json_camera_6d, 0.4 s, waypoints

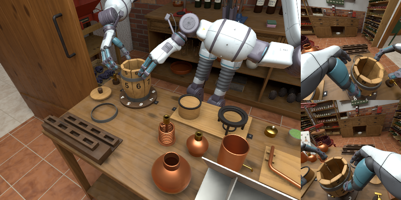R -148 -196 964, 57 79 24, -58 59 -56, 80, tips 21 8 153, 29 108 154, 6 108 155. L -5 -152 883, -41 44 80, 52 -61 60, 109, tips 21 10 153, 30 -119 155, 6 -119 154. Base. Camera 654, -6 -77 -64
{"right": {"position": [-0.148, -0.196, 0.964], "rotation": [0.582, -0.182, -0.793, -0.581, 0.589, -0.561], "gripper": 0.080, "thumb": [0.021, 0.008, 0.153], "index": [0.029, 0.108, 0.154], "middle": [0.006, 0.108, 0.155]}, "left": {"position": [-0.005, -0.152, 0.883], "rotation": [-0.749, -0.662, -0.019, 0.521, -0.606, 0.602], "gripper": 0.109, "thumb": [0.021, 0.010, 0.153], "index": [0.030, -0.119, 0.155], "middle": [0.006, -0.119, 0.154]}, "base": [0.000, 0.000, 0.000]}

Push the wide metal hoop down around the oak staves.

{"right": {"position": [-0.148, -0.197, 0.964], "rotation": [0.581, -0.183, -0.793, -0.582, 0.588, -0.562], "gripper": 0.080, "thumb": [0.021, 0.008, 0.153], "index": [0.029, 0.108, 0.154], "middle": [0.006, 0.109, 0.155]}, "left": {"position": [-0.008, -0.146, 0.890], "rotation": [-0.748, -0.657, -0.094, 0.473, -0.627, 0.619], "gripper": 0.085, "thumb": [0.021, -0.004, 0.153], "index": [0.030, -0.108, 0.154], "middle": [0.006, -0.108, 0.154]}, "base": [0.000, 0.000, 0.000]}
